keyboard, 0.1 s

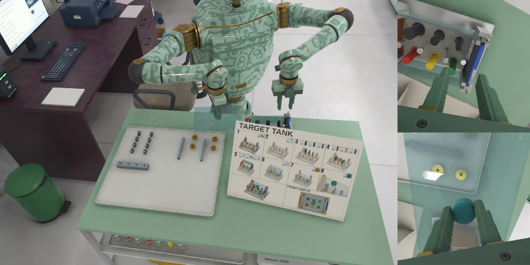R 6 895 938, 0 100 -1, -24 1 97, 29. L 281 879 943, 2 100 -4, 100 -2 2, 34. Base. Camera 1056, -6 73 68, 100 8 0

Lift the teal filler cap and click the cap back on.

R> x29 L> a7 f13 s3 i1 e1
